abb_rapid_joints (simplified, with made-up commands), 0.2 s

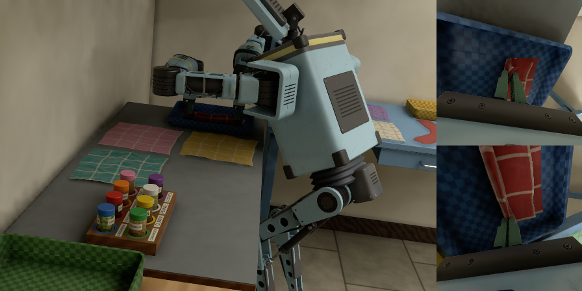R joints 136 3 -105 121 -87 89 -97, 344 -23 46, 17 -28 -95, 50 -80 33, 2. L joints 119 36 -91 109 -99 70 -75, 518 79 46, 18 -28 -94, 48 -81 33, 7. Torso joints 338. Base. Camera -826 1791 720, 53 -77 -35, -79 -60 11
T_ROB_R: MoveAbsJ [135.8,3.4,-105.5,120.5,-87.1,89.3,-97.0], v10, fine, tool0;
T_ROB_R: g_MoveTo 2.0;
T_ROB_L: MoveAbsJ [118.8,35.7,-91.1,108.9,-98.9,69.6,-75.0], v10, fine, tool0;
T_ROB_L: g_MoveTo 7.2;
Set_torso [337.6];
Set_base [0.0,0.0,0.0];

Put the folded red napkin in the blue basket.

T_ROB_R: MoveAbsJ [134.9,0.1,-107.0,118.9,-88.1,89.9,-95.2], v80, fine, tool0;
T_ROB_R: g_MoveTo 3.5;
T_ROB_L: MoveAbsJ [117.5,38.0,-91.8,111.0,-100.9,67.0,-74.7], v80, fine, tool0;
T_ROB_L: g_MoveTo 5.8;
Set_base [-0.1,0.2,0.0];
